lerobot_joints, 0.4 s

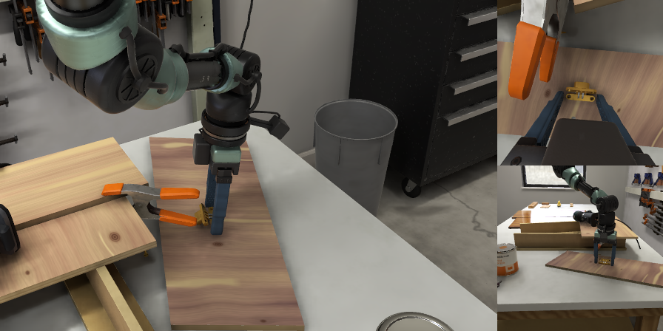R joints -67 26 51 51 -15 -75 -128, 347 274 704, -13 7 -99, 47 88 0, 58. Torso joints 716. Camera -71 -347 1295, 51 65 -56, 78 -62 -1
{"j1.pos": -66.9, "j2.pos": 26.0, "j3.pos": 51.3, "j4.pos": 51.3, "j5.pos": -14.5, "j6.pos": -74.6, "j7.pos": -127.7, "grip.pos": 73, "t1.pos": 716.0}

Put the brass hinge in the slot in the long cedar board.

{"j1.pos": -68.7, "j2.pos": 25.0, "j3.pos": 51.3, "j4.pos": 54.7, "j5.pos": -13.4, "j6.pos": -76.8, "j7.pos": -127.3, "grip.pos": 75, "t1.pos": 715.8}
